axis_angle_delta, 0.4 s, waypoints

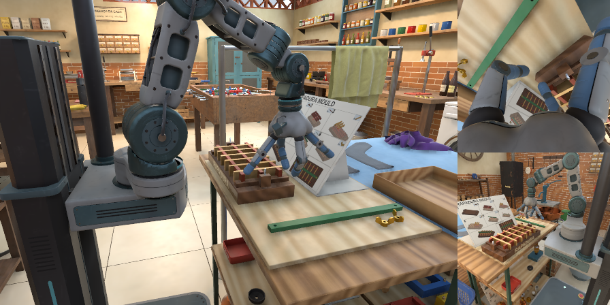R 452 -80 909, 8 1 -100, -5 100 0, 32, tips 0 -25 157, 124 0 139, 0 26 157, -124 0 138. Base. Camera 123 -736 1187, 22 92 -31, 97 -23 -1

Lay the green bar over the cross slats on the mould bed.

position: 8.6 -8.7 -6.8; rotation: -0.13 0.98 -0.15 4.3; gripper: 3.2; thumb: 0.0 0.0 0.0; index: -0.1 0.0 0.0; middle: 0.0 0.0 0.0; ring: 0.0 0.0 -0.1
base: 0.0 0.0 0.0
